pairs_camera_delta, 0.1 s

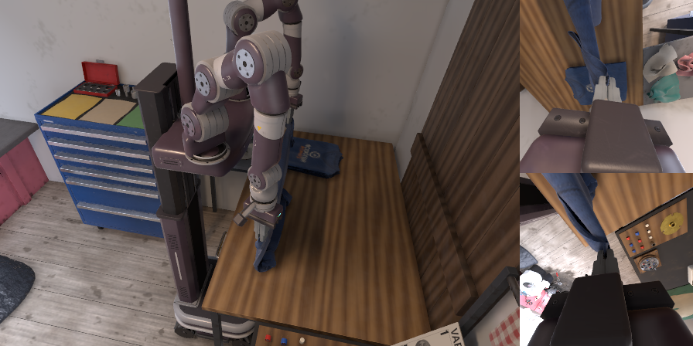R 5 174 931, -3 77 64, 86 35 -37, 5. L 121 -231 1427, -4 77 63, -81 -39 43, 5. Base. Camera 1865, 3 -77 -64

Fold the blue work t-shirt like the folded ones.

R: position x=+0 y=+0 z=-1 rotation rx=-0.1 ry=+0.0 rz=+0.0 grip=-5 | L: position x=+0 y=+0 z=+0 rotation rx=+0.1 ry=+0.0 rz=+0.0 grip=+2
